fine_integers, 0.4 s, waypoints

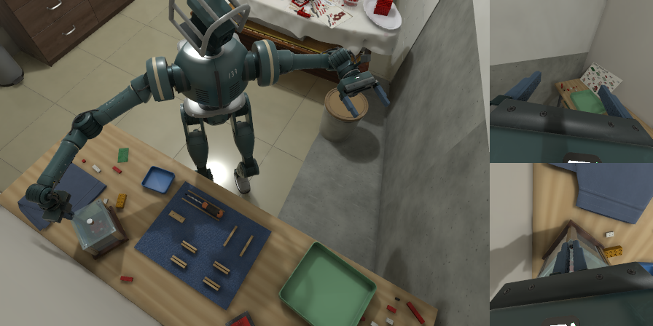R 412 -667 143, 1 0 -100, -95 32 -1, 8. L 441 451 523, 98 16 -13, 16 -99 1, 110. Base. Camera 965 -102 1308, -47 12 -88, 23 97 1
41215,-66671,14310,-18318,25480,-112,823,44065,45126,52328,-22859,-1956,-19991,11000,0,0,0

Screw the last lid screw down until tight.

41325,-66611,14102,-11648,29136,4,6,44102,45085,52330,-22860,-1951,-19985,11000,7,27,1
